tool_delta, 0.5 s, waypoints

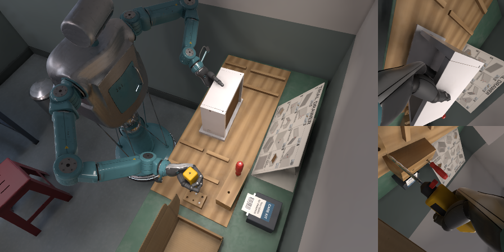R -65 929 293, 55 1 -83, 83 -2 55, 0, tips 20 42 120, 22 50 114, 5 38 101. L 52 945 778, 65 -15 -74, -14 -99 7, 9, tips 15 -30 127, 21 -54 123, 1 -53 121. Base. Camera 1172, -9 85 52, 99 11 0

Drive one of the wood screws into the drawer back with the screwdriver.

R517498498500504501500t504530482i496483488m501490483 L500500500500500500491t500478494i499513494m503510493 B500500500
